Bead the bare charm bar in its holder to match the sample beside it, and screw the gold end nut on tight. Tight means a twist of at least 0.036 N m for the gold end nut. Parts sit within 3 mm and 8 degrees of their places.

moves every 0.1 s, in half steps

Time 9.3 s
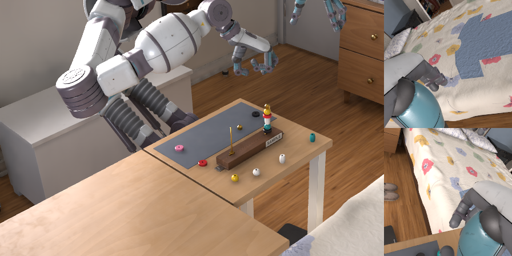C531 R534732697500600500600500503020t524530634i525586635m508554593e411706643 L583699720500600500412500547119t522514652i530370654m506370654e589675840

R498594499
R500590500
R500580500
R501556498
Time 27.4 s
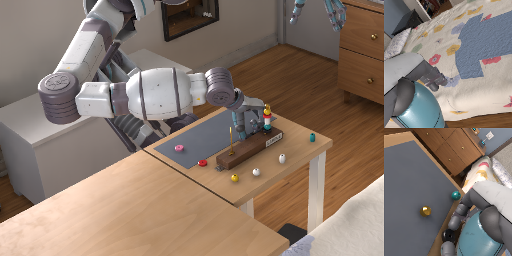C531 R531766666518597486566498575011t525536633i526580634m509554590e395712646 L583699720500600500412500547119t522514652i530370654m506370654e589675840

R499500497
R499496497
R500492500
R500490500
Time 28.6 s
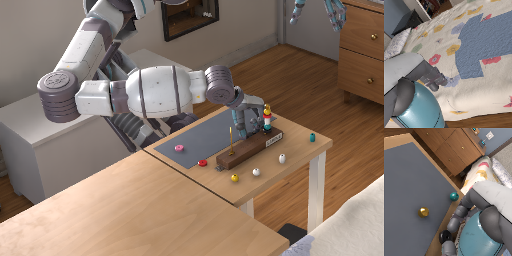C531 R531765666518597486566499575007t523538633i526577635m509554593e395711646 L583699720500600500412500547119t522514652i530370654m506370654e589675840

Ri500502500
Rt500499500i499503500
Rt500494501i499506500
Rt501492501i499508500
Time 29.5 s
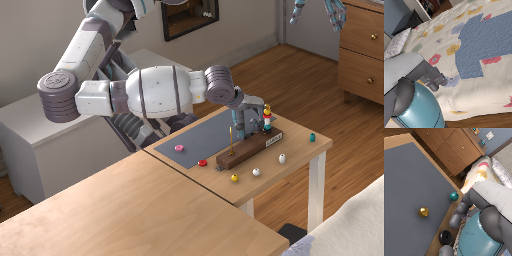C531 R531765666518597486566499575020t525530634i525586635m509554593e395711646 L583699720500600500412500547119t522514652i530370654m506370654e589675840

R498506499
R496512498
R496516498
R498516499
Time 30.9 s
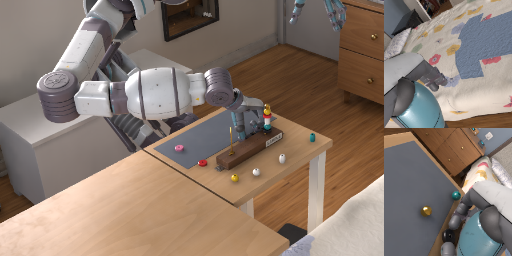C531 R530766666518597486566498575012t524536633i526582634m509554593e394711646 L583699720500600500412500547119t522514652i530370654m506370654e589675840

hold
Rt500502500i500496501
Rt500502500
Rt500498500i500501501
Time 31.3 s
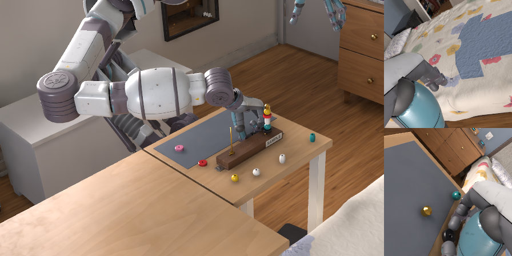C531 R530766666518597486566498575010t524537633i526580634m509554593e394711646 L583699720500600500412500547119t522514652i530370654m506370654e589675840

Rt500499500i500500501m500500498
R499510497m500500497
R499506497m500500496
R499500497
R499496497m500500498
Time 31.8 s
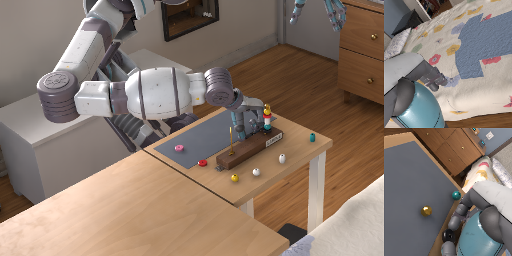C531 R530766666518597486566499575010t524536633i526580635m509554589e394711646 L583699720500600500412500547119t522514652i530370654m506370654e589675840

R495492497500502500500
R488492501500504500500t500501500i500499500m500500499
R476492504500508500500
R463496507500514500500i500499500
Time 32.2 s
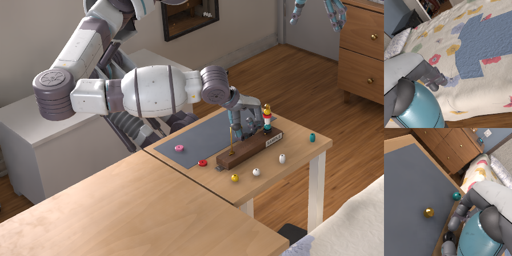C531 R527765666517597486569499572009t524537633i526579635m509554588e391709646 L583699720500600500412500547119t522514652i530370654m506370654e589675840

R457500506500518500500t500502500i500498500m500500505
R460504505500516500500t500504500i500496500
R474504503500510500500i500496500
R488504501t500503500i500496500
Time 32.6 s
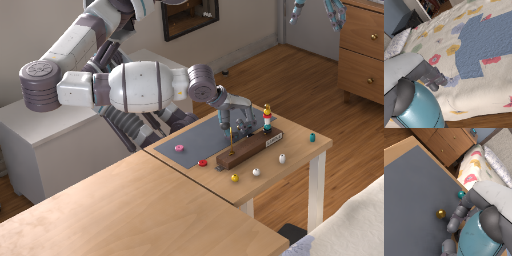C531 R520765667516597484576499565004t524541633i527575635m509554592e382703648 L583699720500600500412500547119t522514652i530370654m506370654e589675840

R497504501t500494500i499506500
Rt500490500i499511500
Rt500490500i499511500
Ri499508500
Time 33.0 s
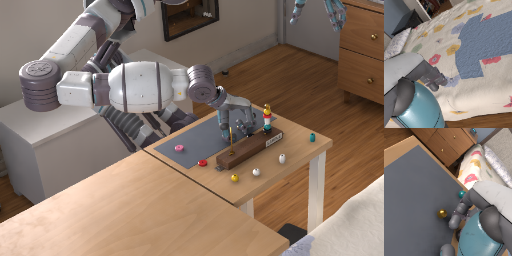C531 R520765667516597484576499565018t524531633i526585635m509554593e382703649 L583699720500600500412500547119t522514652i530370654m506370654e589675840

hold
Ri500501500
Ri500499500
Ri500498500
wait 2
R500488500
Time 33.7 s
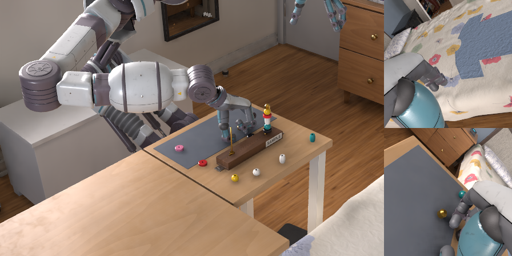C531 R520765667516597484576499565020t524530633i525586635m509554593e382703649 L583699720500600500412500547119t522514652i530370654m506370654e589675840

R503476499
R510474498501496498500
R518482495503492499500
R528490491504486500500
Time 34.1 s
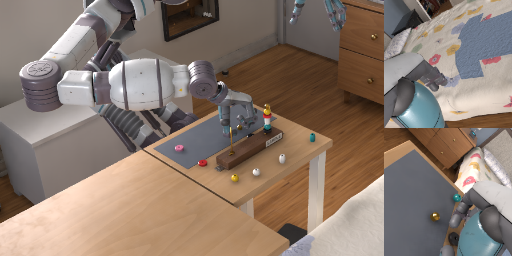C531 R522761666517597485574498567020t524530633i525586635m509554593e384703648 L583699720500600500412500547119t522514652i530370654m506370654e589675840

R537494491504484500500
R536500490503486499500
R528504493503488499500
R513516495
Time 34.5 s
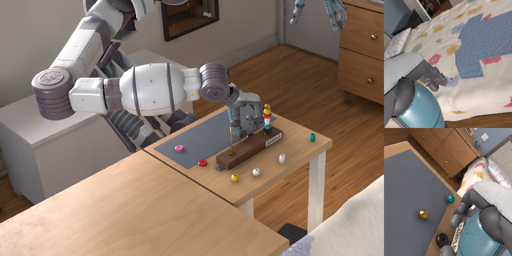C531 R528761665518598489567496574020t524530633i525586635m509554593e392709646 L583699720500600500412500547119t522514652i530370654m506370654e589675840

R505524498e507506499
R500526500500500500500
R500518500
R500514500
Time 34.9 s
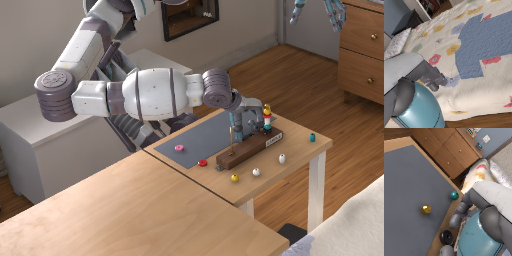C531 R529765665518598490566495575020t524530633i525586635m509554593e393710646 L583699720500600500412500547119t522514652i530370654m506370654e589675840

R500512500
R500508500
hold
Rt500500501
hold
Ri500500501
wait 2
R500504500t500503500i500497500
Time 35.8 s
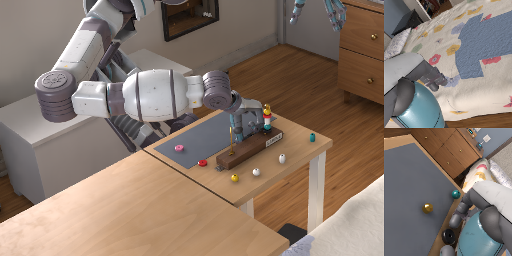C531 R529766665519598490566495575019t524530633i525586635m509554593e393711646 L583699720500600500412500547119t522514652i530370654m506370654e589675840

Rt500505500i500495500
hold
Ri500495500
Ri500495500
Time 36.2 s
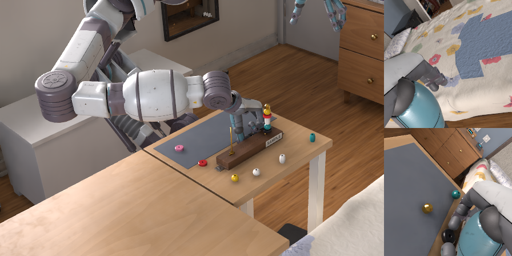C531 R529766665519598490566495575012t524535633i526580635m509554593e393711646 L583699720500600500412500547119t522514652i530370654m506370654e589675840

Rt500501500
Rt500502500i500496500
Rt500499500i500499500
Rm500500498
Rt500501500i500499500m500500497
Rm500500496
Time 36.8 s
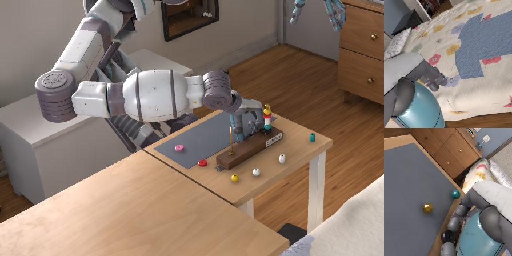C531 R529766665519598490566495575010t524535633i526578635m509554590e393711646 L583699720500600500412500547119t522514652i530370654m506370654e589675840

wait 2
R500502500
R500500500
R496496500500502500500
R488494501500504500500
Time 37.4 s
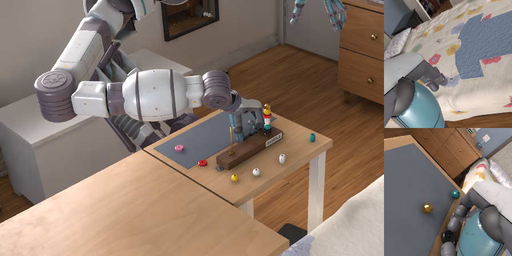C531 R529766665518598490567495574010t524536633i526578635m509554588e392710646 L583699720500600500412500547119t522514652i530370654m506370654e589675840

R474494503500510500500i501498500m500500499
R460496505500516500500i500498500
R451498505500520500500
R453498506500518500500t501502499i500498499
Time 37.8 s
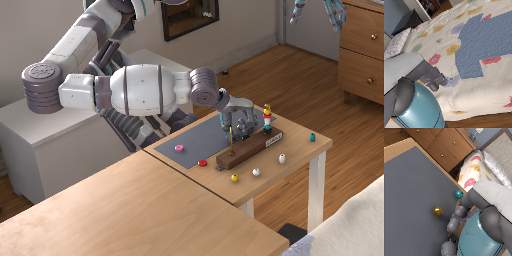C531 R520765666517598488575495566008t524537633i526576635m509554587e384704648 L583699720500600500412500547119t522514652i530370654m506370654e589675840

R470500503500512500500
Rt500501500i500499500m500500506
Rt500504501i501496501
Rt500504501m500500504
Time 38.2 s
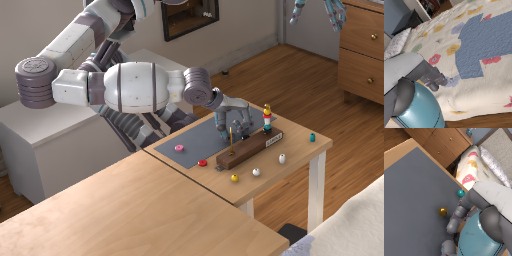C531 R518765666516598487577496564004t524539633i527573635m509554593e379701649 L583699720500600500412500547119t522514652i530370654m506370654e589675840

Rt500505500i500495500
Rt500504500i500495500
Rt500504500i500495500
Rt500504500i501495500
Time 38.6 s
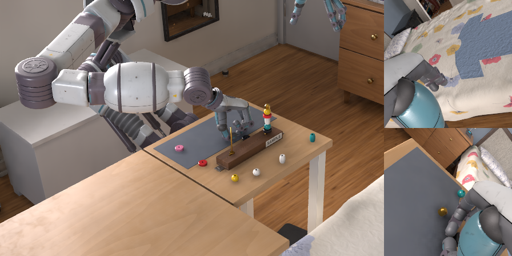C531 R518765666517598487577495564000t524544633i527567636m509554593e379701649 L583699720500600500412500547119t522514652i530370654m506370654e589675840

R500500500t500501500i500505500
R500492500t500496500i499509500
R500484500t500491500i498512500
R501480498t500489502i498511500
